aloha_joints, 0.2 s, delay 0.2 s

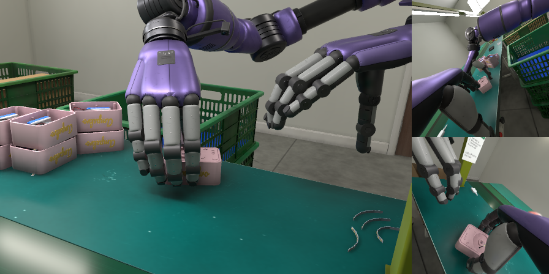R joints 62 22 -50 74 -101 76 145, 839 -107 787, -10 3 -99, 29 96 0, 102, tips 26 18 218, 37 145 220, 7 147 220, -22 147 213, -48 150 191. L joints 56 20 -75 133 8 -100 69, 587 -28 861, 26 -8 -96, -92 28 -28, 168, tips 26 19 216, 37 -182 218, 7 -183 219, -22 -184 213, -49 -181 180. Torso joints 400. Camera 1042 542 1075, -33 -88 -33, -94 34 4
[0.982, 0.349, -1.318, 2.322, 0.131, -1.749, 1.200, 1.00, 0.026, 0.019, 0.216, 0.037, -0.182, 0.218, 0.007, -0.183, 0.219, -0.022, -0.184, 0.213, -0.049, -0.181, 0.180, 1.086, 0.385, -0.878, 1.288, -1.764, 1.322, 2.531, 0.61, 0.026, 0.018, 0.218, 0.037, 0.145, 0.220, 0.007, 0.147, 0.220, -0.022, 0.147, 0.213, -0.048, 0.150, 0.191, 0.400]

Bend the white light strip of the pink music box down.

[0.982, 0.350, -1.317, 2.321, 0.133, -1.747, 1.200, 1.00, 0.026, 0.019, 0.216, 0.037, -0.182, 0.218, 0.007, -0.183, 0.219, -0.022, -0.184, 0.213, -0.049, -0.181, 0.180, 1.098, 0.375, -0.877, 1.250, -1.757, 1.326, 2.513, 0.61, 0.026, 0.018, 0.218, 0.037, 0.145, 0.220, 0.007, 0.147, 0.220, -0.022, 0.147, 0.213, -0.048, 0.151, 0.191, 0.400]
